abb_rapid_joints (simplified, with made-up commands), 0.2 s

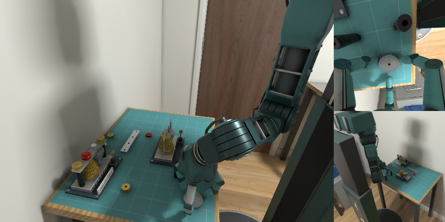R joints -54 -10 116 -41 -105 -97, 271 148 21, 0 0 -100, -76 64 0, 61, tips 0 -39 146, 34 19 145, -34 20 146. Torso joints 723. Base. Camera 287 497 461, 16 -87 -47, -98 -20 3
MoveAbsJ [-54.4,-9.9,115.7,-41.4,-105.0,-96.9], v10, fine, tool0;
g_MoveTo 61.4;
Set_thumb [0.0,-39.1,145.6];
Set_index [33.6,19.4,145.4];
Set_middle [-33.9,19.6,145.7];
Set_torso [722.8];
Set_base [0.0,0.0,0.0];

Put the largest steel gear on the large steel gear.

MoveAbsJ [-54.2,-10.1,113.7,-41.0,-103.2,-95.5], v60, fine, tool0;
g_MoveTo 61.5;
Set_thumb [0.0,-39.1,145.5];
Set_index [33.0,19.2,144.9];
Set_middle [-33.4,19.1,145.0];
Set_base [0.1,0.0,0.0];
